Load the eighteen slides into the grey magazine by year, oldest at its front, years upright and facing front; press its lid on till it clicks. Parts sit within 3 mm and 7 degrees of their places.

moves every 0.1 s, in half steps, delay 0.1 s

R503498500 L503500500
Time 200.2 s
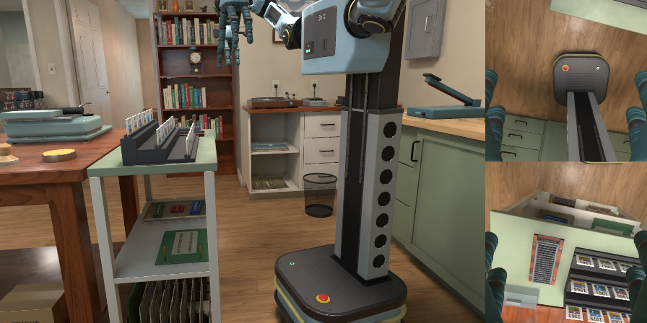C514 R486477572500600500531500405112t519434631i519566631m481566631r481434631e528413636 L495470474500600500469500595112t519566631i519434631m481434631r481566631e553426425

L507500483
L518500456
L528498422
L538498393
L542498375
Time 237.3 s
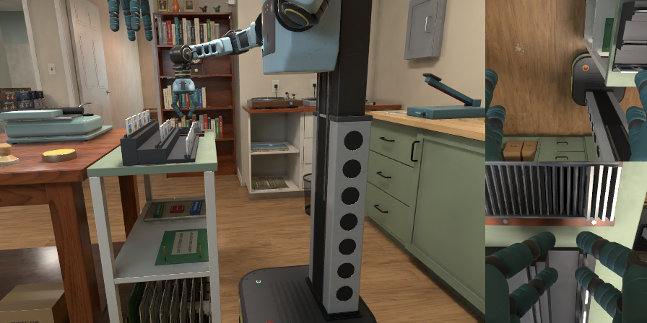C514 R442524560501600500599499513016t519484631i519516631m481516631r481484631e493454615 L446470419500600500490500599112t519566631i519434631m481434631r481566631e508433377

R462466383
R462466383
R462466383500500503500
R462466383
R462466383500502503500
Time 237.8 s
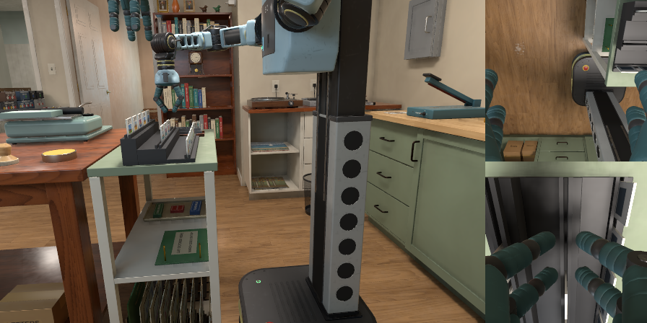C514 R433516534501600500599499512016t519484631i519516631m481516631r481484631e472452599 L446470419500600500490500599112t519566631i519434631m481434631r481566631e508433377

R463466384e442484399
R462468383
R462474383
R463486387
R471508410
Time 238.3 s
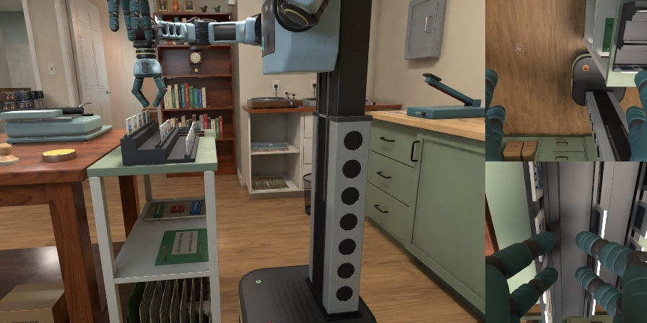C514 R425509507501600501599499511016t519484631i519516631m481516631r481484631e459449575 L446470419500600500490500599112t519566631i519434631m481434631r481566631e508433377

R480526441
R491526472
hold
hold
hold
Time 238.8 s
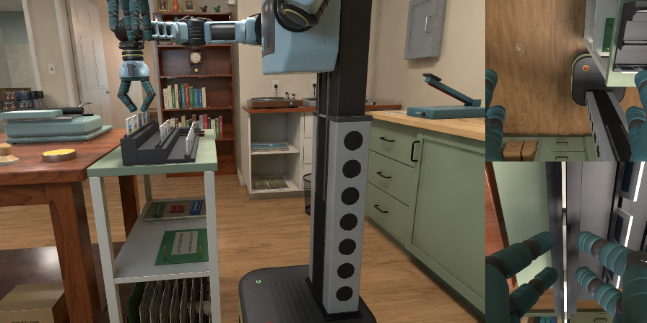C514 R420513494501600500599499511016t519484631i519516631m481516631r481484631e456451561 L446470419500600500490500599112t519566631i519434631m481434631r481566631e508433377

hold
hold
hold
hold
R501500504
hold
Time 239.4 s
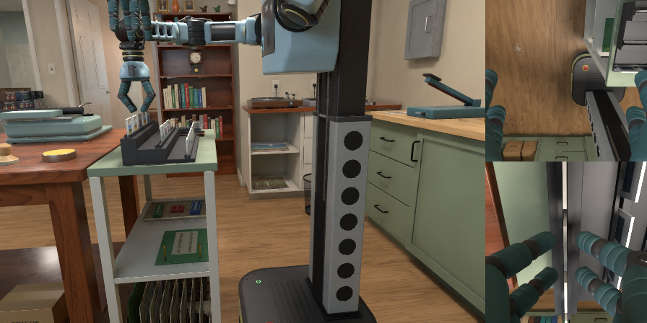C514 R420513494500600500599500511016t519484631i519516631m481516631r481484631e456451561 L446470419500600500490500599112t519566631i519434631m481434631r481566631e508433377

hold
hold
R502516503t500504500i500496500m500495500r500504500
R502532503
R502534503500502500500i500496500m500495500r500504500
R504522502t500504500i500496500m500495500r500504500
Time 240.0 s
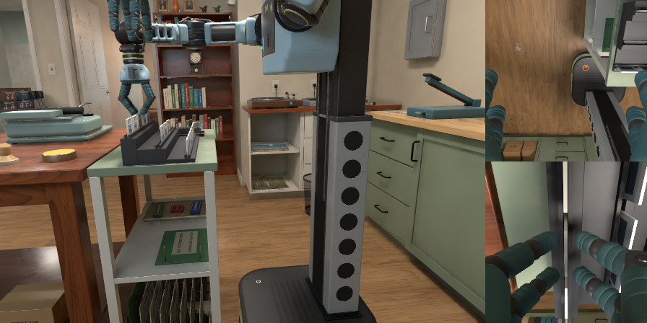C514 R420515494500600500599500511011t519486631i519514631m481513631r481487631e456452561 L446470419500600500490500599112t519566631i519434631m481434631r481566631e508433377

Ri500496500m500495500r500504500
Rt500504500i500496500m500495500r500504500
R501498502t500504500i500496500m500495500r500504500
R501494502t500504500i500496500m500499499r500499500
R501470502t500499500i500499500m500498499r500501500
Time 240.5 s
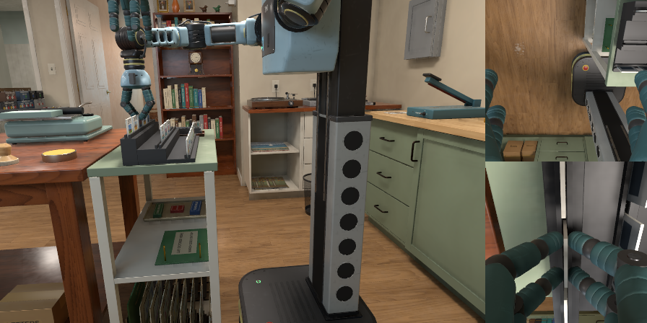C514 R420518494500600500600500510001t519491631i519509631m481508632r481491631e456454561 L446470419500600500490500599112t519566631i519434631m481434631r481566631e508433377

R501440502t500508496i500486493m500484492r500515493
R502408503t500517490i500474483m500472482r500528483
R505392511t500523486i500467476m500465475r500535475
R515410543
R528446578
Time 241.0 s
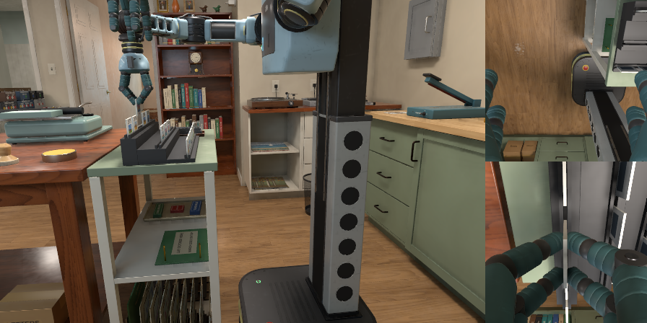C514 R420504494500600500600500510000t519493630i519506630m481506630r481493630e456448562 L446470419500600500490500599112t519566631i519434631m481434631r481566631e508433377

R537488608m500467476
R539518622
R542536627
R544542626e559516612
R544542626e567516607
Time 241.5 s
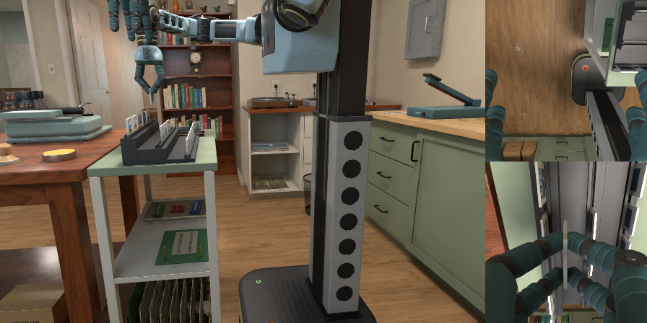C514 R427501516499600500600501510000t519493630i519506630m481505630r481493630e463446584 L446470419500600500490500599112t519566631i519434631m481434631r481566631e508433377

R544542626e575514597
R545544627
R544544626
R544542626
R544542626502498499500
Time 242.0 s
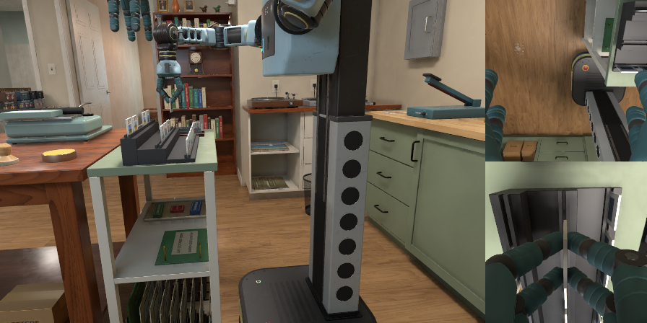C514 R435510544499600500600501510000t519493630i519506630m481505630r481493630e480450607 L446470419500600500490500599112t519566631i519434631m481434631r481566631e508434378

R544542626e603510557
R543542621
R536534600
R527526574
R514512541
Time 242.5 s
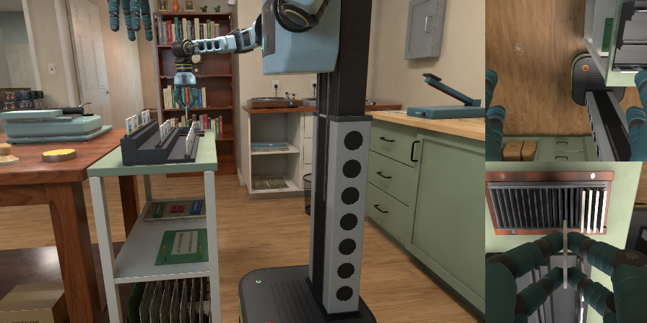C514 R444519571500600499599500511000t519493630i519506630m481505630r481493630e503453619 L446469419500600500490500599112t519566631i519434631m481434631r481566631e508433377

R507504517
hold
hold
hold
hold
hold
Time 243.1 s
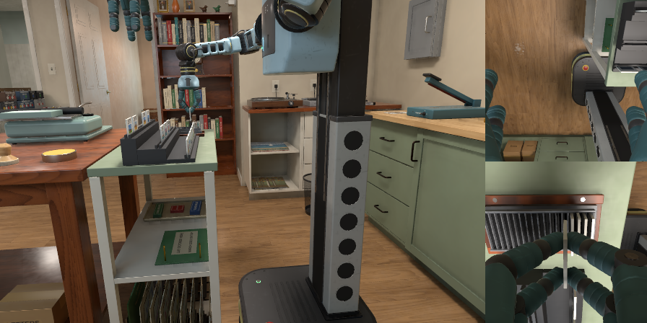C514 R446521576500600500599500511000t519493630i519506630m481505630r481493630e507454621 L446470419500600500490500599112t519566631i519434631m481434631r481566631e507433377

hold
R502498496
hold
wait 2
R503522500
R504542502497500500500
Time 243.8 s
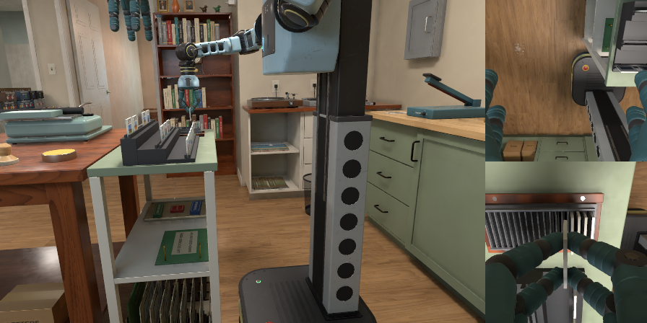C514 R446521576500600500599500511000t519493630i519506630m481505630r481493630e507454620 L446470419500600500490500599112t519566631i519434631m481434631r481566631e508433377

R504546502
R503536500
R502524499
R502516499
R502510499
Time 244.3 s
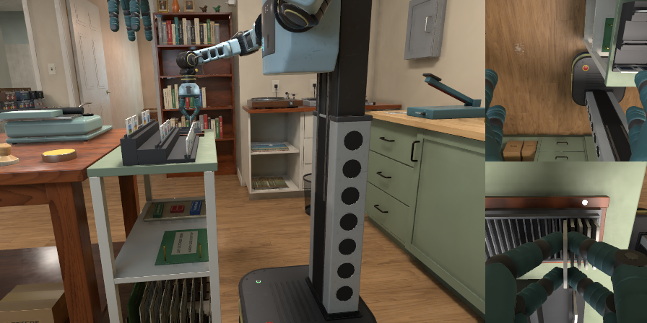C514 R446529576501600499599499511000t519493630i519506630m481505630r481493630e506455620 L446470419500600500490500599112t519566631i519434631m481434631r481566631e508433377

R503504500
hold
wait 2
Rt500511495i500483491m500482490r500519490
R502500499t500501500i500501500m500499500r500499500
Rt500498500i500502500m500502500r500498500
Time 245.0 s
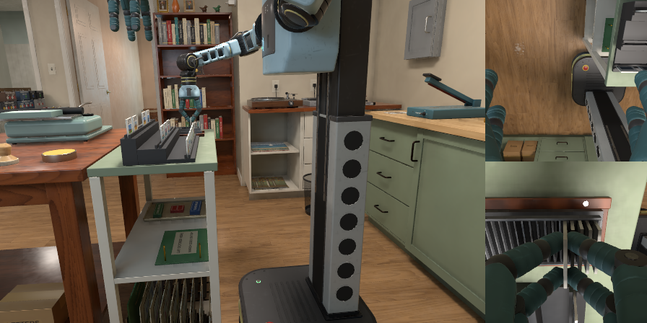C514 R446530576500600499599500511000t519493630i519506630m481506631r481492631e506455620 L446470419500600500490500599112t519566631i519434631m481434631r481566631e508433377

R503496498t500496500i500504500m500504500r500496500
R504482488t500493500i500507500m500508500r500494500
R505470469t500492501i500508500m500509500r500494500
R510468437t500496501i500505500m500506500
R515474409
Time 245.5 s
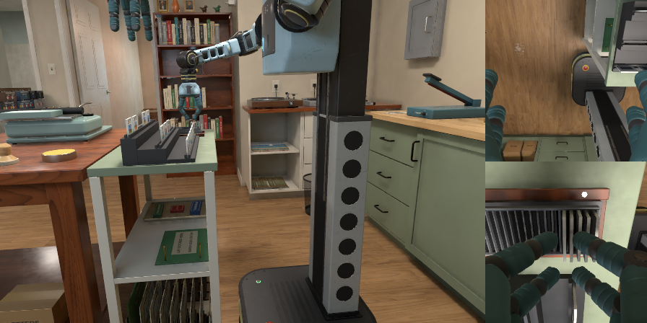C514 R447527572500600499599500511014t519485631i519514631m481514631r481485631e505455620 L446469419500600500490500599112t519566631i519434631m481434631r481566631e508433377

R518486390
R520494381i500501501
R521500380500500500500e412500454
R521500380
R521500380
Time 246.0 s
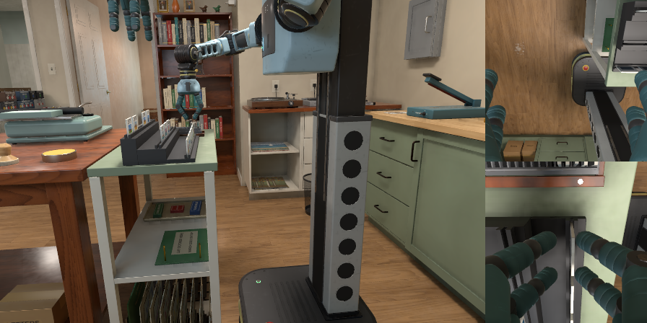C514 R450525548500600500599500511016t519484631i519516631m481516631r481484631e491455614 L446470419500600500490500599112t519566631i519434631m481434631r481566631e507433377

R520502381
R520504381t500499500
R520506386
R517510403e438508421
R513512428
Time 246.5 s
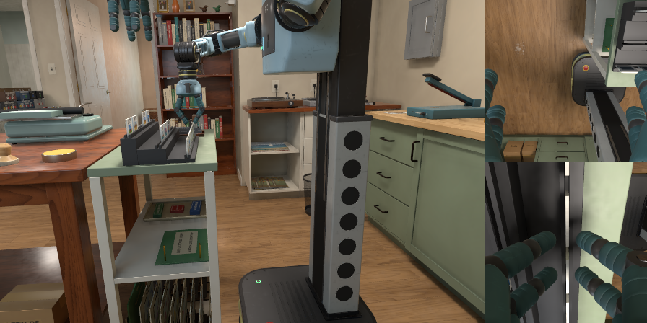C514 R455526522500600500599500511016t519484631i519516631m481516631r481484631e471457597 L446470419500600500490500599112t519566631i519434631m481434631r481566631e508433377

R507510458
hold
hold
hold
hold
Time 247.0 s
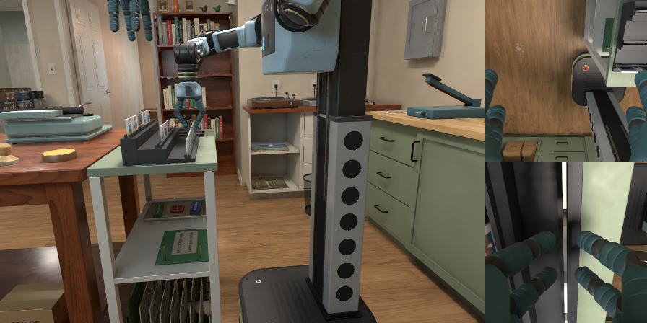C514 R456528514500600500599500511017t519484631i519516631m481516631r481484631e465458589 L446470419500600500490500599112t519566631i519434631m481434631r481566631e508433377

hold
hold
hold
R502500503
hold
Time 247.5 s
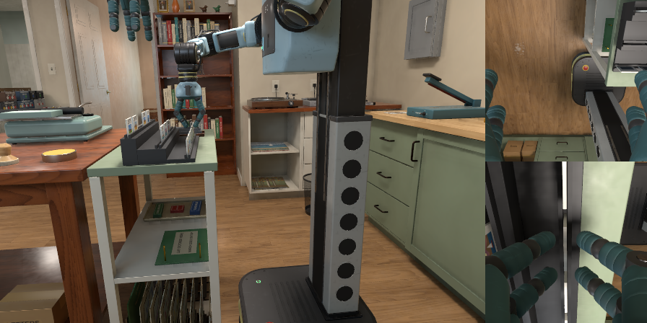C514 R456528514500600499599500511017t519484631i519516631m481516631r481484631e465458589 L446470419500600500490500599112t519566631i519434631m481434631r481566631e508433377

hold
R501498502
hold
hold
R501518502501502502500t500505500i500494500m500495500r500505500
R501534502
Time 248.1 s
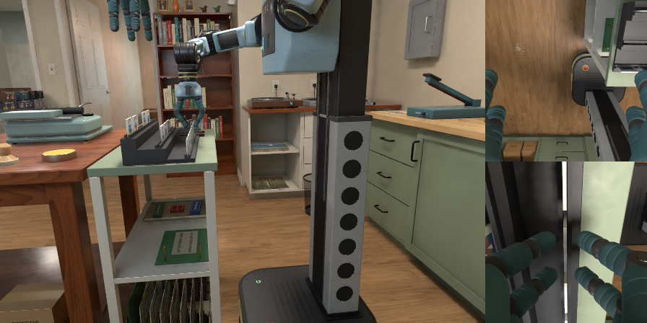C514 R456528514500600499599500511016t519484631i519516631m481516631r481484631e466458589 L446470419500600500490500599112t519566631i519434631m481434631r481566631e508433377

R501534502t500505500i500494500m500495500
R503520500t500505500i500494500m500495500r500505500
Rt500505500i500494500m500495500r500505500
R503498500t500505500i500494500m500495500r500505500
R501472502t499500500i500499499m500495500r500505500
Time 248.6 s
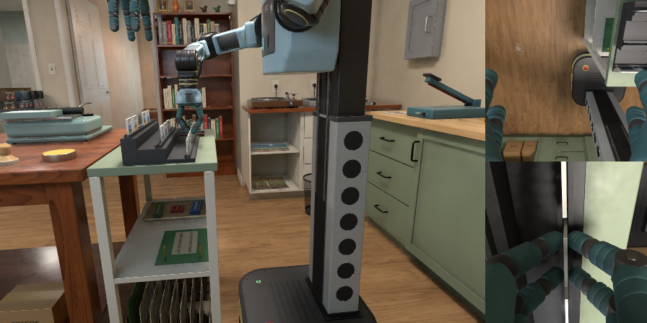C514 R456533514500600500600500510001t519491631i519508632m481509631r481491631e465460588 L446470419500600500490500599112t519566631i519434631m481434631r481566631e508433377

R501442502t500505498i500491496m500492497r500507497
R501410502t500514492i500477487m500479488r500521488
R501394509t500523486i500467477m500468477r500532477
R494406541t500524485i500465474m500466474r500533475
R487434575t500522486m500467475
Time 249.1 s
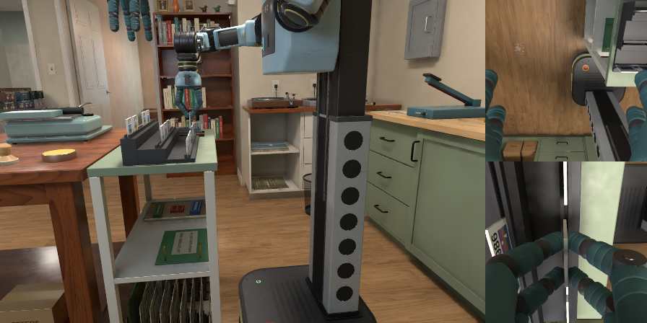C514 R455517515499600500600501510000t518493630i519506631m481506631r481493631e466455590 L446470419500600500490500599112t519566631i519434631m481434631r481566631e508433377

R481472606r500532476
R479502624
R478518630t500522487
R480524631
R478526630
